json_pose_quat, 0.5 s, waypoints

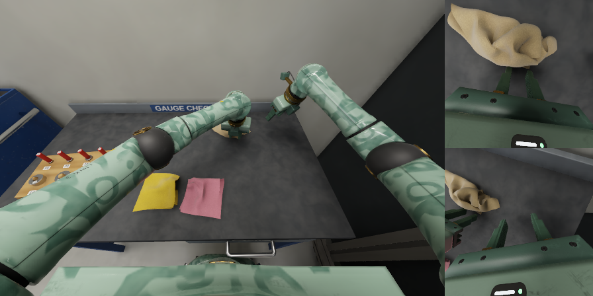R 649 -221 931, 32 19 -93, 51 -86 0, 49. L 607 -58 851, 24 -5 -97, -18 -98 0, 29. Base. Head 0 52. Camera 151 -1 1343, 62 0 -79, 0 -100 0
{"right": {"position": [0.649, -0.221, 0.931], "rotation": [0.051, -0.948, -0.257, -0.183], "gripper": 0.049}, "left": {"position": [0.607, -0.058, 0.851], "rotation": [0.012, 0.988, -0.088, 0.124], "gripper": 0.029}, "base": [0.000, 0.000, 0.000], "head": [-0.001, 0.906]}

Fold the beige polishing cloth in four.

{"left": {"position": [0.619, -0.057, 0.849], "rotation": [0.009, 0.990, -0.076, 0.122]}}
